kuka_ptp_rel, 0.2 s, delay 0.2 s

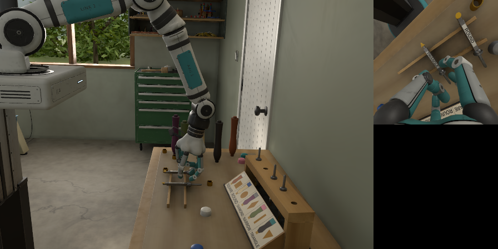R joints -21 64 91 8 38 14, 503 195 929, -25 0 -97, 97 0 -25, 54, tips 0 28 100, 23 -7 147, 23 31 146, -23 31 146, -23 -7 147. Torso joints 938. Base. Camera 494 -889 1418, 1 96 -27, 100 -1 3

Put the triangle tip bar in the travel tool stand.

PTP_REL {A1 -0.02, A2 2.41, A3 -1.82, A4 0.12, A5 -0.59, A6 -0.13}
